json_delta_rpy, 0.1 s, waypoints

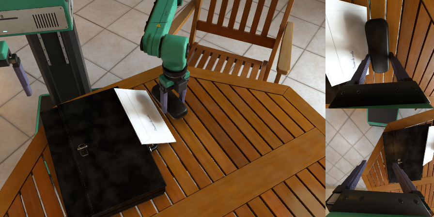R 463 -1 980, 0 0 -100, 0 100 0, 80. L 390 415 769, 0 0 -100, -42 91 0, 55. Camera 1025 280 1556, -62 10 -78, 16 99 0

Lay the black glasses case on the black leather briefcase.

{"right": {"rotation": {"roll": 0.1, "pitch": -0.1, "yaw": 0.0}}, "left": {"position": {"x": 15.0, "y": -32.8, "z": 70.0}, "rotation": {"roll": 0.3, "pitch": -0.2, "yaw": -4.1}, "grip": 0.59}}
